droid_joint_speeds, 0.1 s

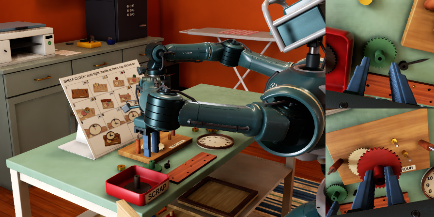R joints 105 5 -95 61 -75 94 -115, 535 0 144, 0 0 -100, -15 -99 0, 17. L joints 104 41 -102 102 100 -86 50, 461 174 74, -1 0 -100, -15 -99 0, 31. Torso joints 253. Base. Camera -140 1253 604, 44 -85 -30, -89 -46 0

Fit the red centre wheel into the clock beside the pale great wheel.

[-0.18, 0.04, -0.08, 0.12, -0.10, -0.18, 0.05, 1.00, -0.15, 0.00, -0.05, 0.04, -0.14, 0.13, 0.04, 0.72, -0.001, 0.000, 0.000, 0.00]
